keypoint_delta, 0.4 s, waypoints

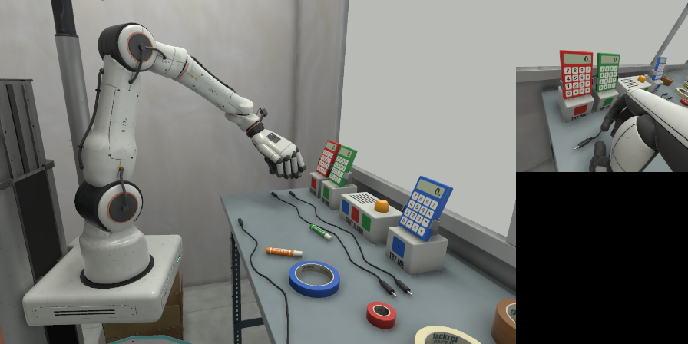R 102 328 1071, 18 95 25, 81 0 -59, 10, tips 24 44 154, 25 89 157, 9 61 105, -14 57 94, -30 55 85. Base. Camera 401, 0 27 96, 100 0 0

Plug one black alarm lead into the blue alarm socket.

R489505493466507476468507501t500500500i500500500m500500500r501500500l500500500 B500500500
